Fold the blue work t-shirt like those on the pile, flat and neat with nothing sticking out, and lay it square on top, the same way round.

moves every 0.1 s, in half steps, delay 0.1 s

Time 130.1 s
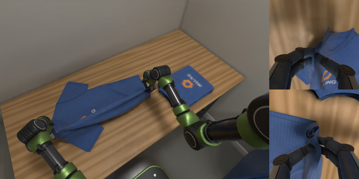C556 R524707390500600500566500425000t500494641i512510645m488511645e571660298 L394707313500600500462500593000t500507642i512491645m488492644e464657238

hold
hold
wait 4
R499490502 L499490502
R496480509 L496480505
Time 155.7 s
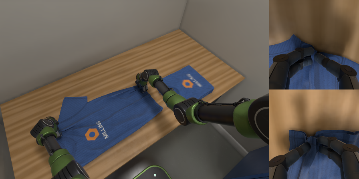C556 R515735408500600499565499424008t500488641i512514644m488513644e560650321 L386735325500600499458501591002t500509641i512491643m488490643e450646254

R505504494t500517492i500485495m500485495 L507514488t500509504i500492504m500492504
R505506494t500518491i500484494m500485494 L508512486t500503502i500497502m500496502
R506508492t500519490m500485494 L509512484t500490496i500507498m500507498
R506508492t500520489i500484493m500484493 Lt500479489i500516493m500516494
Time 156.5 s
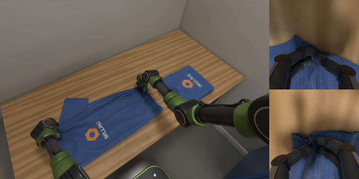C556 R516735407500600499565499424002t500491641i512510643m488509643e561651319 L386735323501600499458501591000t500506640i512493643m488494642e452648251

Li500516493m500514494
L506510492t500481490
R505508494
Lt500481489m500514493
R505510494
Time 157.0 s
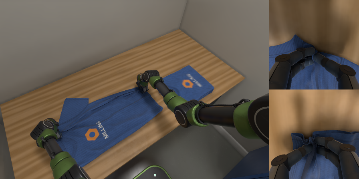C556 R516735407500600499565499424002t500491641i512510643m488509643e561652319 L387735323500600499458501591000t500506641i512493643m488494643e452648251

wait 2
R505504494 L506506492
R507498490500498500500 L507498490
R508490489 L511490488500500500500
R509482487 L511482488m500515493
R511474485500498500500i500483493 L511474485
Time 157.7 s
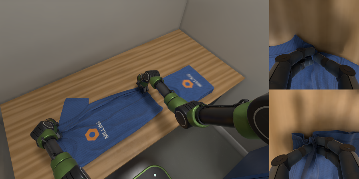C556 R516734406500600499565499424002t500491641i512510643m488509643e562653317 L387735322501600498458502591000t500506641i512493643m488494643e453649250

R512470484 L512468484503502500500t500481489i500516492
R514468481500496500500t500521489m500484493 L515464479
R515466479 L516464477
R518466476i500483492 L517464473
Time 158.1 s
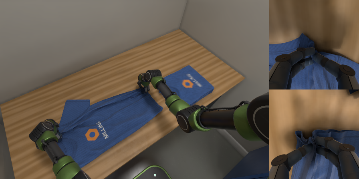C556 R518730404500600499566499425002t500491641i512510644m488509643e564655313 L389730319500600500459500591000t500506641i512494643m488494643e457652246

R519466474500498500500i500482492m500483492 L518462471500502500500
R521466471t500522488 L522462466
R524464468500496500500 L524462463
R526466464 L525464462500502500500
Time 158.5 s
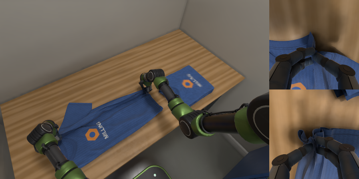C556 R521725400500600499567499426001t500491642i512510644m488509644e567657308 L392724315500600500460500591000t500506641i512494643m488494643e462656240

R526466464t500522487i500481491m500482492 L527466460
R526470464500498500500 L527468463498502499500t500481489
R523472465 L526470464498502499500
R521474468 L522474466
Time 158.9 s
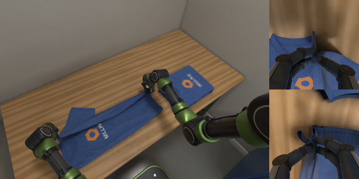C556 R525719394500600500568499427001t500491642i512510644m488509644e570660301 L396718309500600500460500592000t500506641i512494643m488494643e467658235

R518478471m500482491 L520478470500502500500
R514486481 L514484478
hold
hold
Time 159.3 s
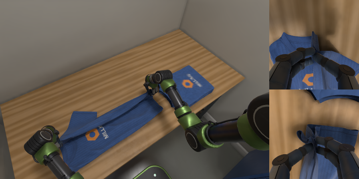C556 R528715389500600500569500427001t500491642i512510644m488509644e572661296 L400714304500600500461500592000t500506641i512493643m488494643e471660231

hold
R500498500
hold
hold
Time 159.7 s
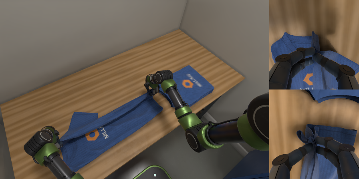C556 R528715389500600499569499427001t500491642i512510644m488509644e572661296 L400714304500600500461501592000t500506641i512493643m488494643e472660230

hold
hold
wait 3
R505492494 L506490492
R509486487500498500500 L511482485500502500500
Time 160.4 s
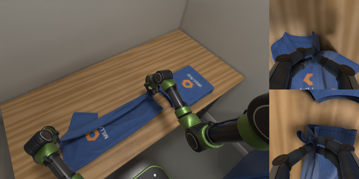C556 R528715389500600499569499427001t500491642i512510644m488509644e572661296 L400714304500600500461501592000t500506641i512493643m488494643e472660230

R513478482 L515474479
R515474479 L518470476
R515470476500498500500 L518466471
R516466475 L520462470500502500500
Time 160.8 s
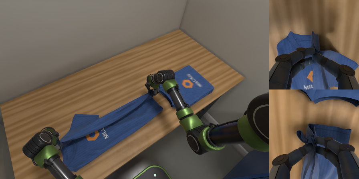C556 R530712387500600499569499428001t500491642i512510644m488509644e573661294 L402710301500600500462500593000t500506641i512493643m488494643e474661228

R518464471500498500500 L522460466
R521462471500498500500 L524456468
R521460471 L523454465500502500500
R522460469500496500500 L524452463
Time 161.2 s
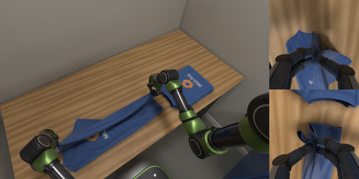C556 R533706382500600500570500429001t500491642i512510644m488509644e575662290 L406704295500600500463500593000t500506641i512493643m488494643e477662225

R521458468 L525452462
R522458466 L528452461500502500500
R522458466500498500500 L528450461
R524458468500498500500 L527450460
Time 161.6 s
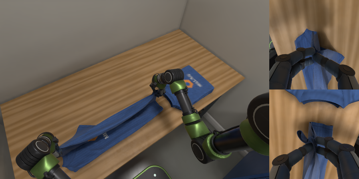C556 R536699377500600500571500430001t500491642i512510644m488509644e577663286 L410696289500600500464500593000t500506641i512493643m488494643e481662221

R524458468 L525450462498502499500
R522458469500496500500 L525452462498502499500
R520458470 L526454464
R520460470 L524454463500502500500
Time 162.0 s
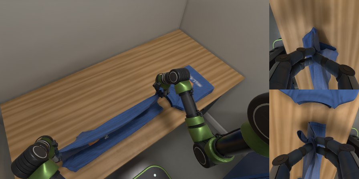C556 R540692372500600500572500431001t500491642i512510644m488509644e578663282 L414688283500600500465500594000t500506641i512493643m488494643e485663219

R520462470 L523456465
R518464471500498500500 L522458466500502500500
R517468473 L520462470
R516470477 L520466473
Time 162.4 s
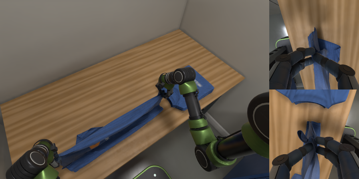C556 R543686367500600501573500432001t500491642i512510644m488509644e579663279 L418680278500600500466500594000t500506641i512493643m488494643e487663217

R514474481500498500500 L518470476
R513476482 L515474479500502500500
L509482484
L504488491
